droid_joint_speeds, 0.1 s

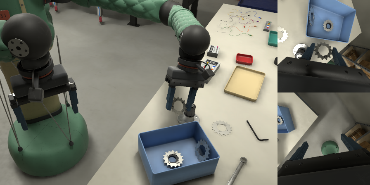R joints 100 22 -86 78 -83 99 -122, 887 -9 243, 0 0 -100, 0 -100 0, 110. L joints 74 52 -61 88 87 -84 19, 910 364 130, 23 -31 -92, -27 -93 25, 58. Torso joints 585. Camera 1383 -39 690, -67 37 -64, 48 88 1

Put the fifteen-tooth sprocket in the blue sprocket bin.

[0.00, 0.00, 0.00, 0.00, 0.00, 0.00, 0.00, 0.00, 0.20, -0.42, -0.13, -0.52, 0.20, -0.72, -0.05, 0.54, -0.001]
